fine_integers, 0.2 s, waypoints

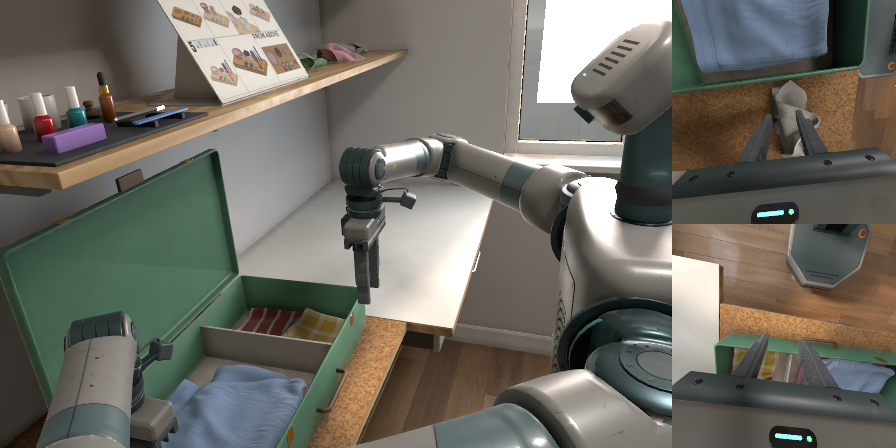R 470 -239 213, 0 0 -100, 0 100 0, 56. L 659 250 125, 0 0 -100, -100 -4 0, 42. Base. Camera 190 645 738, 33 -86 -38, -94 -33 -7
46978,-23874,21261,34,-31376,36,5583,65867,24989,12461,-22660,21701,-12,4247,0,0,0

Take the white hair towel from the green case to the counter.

46975,-23837,21258,33,-31380,37,5583,63858,21327,8600,-22648,21835,-48,4253,-5,46,5
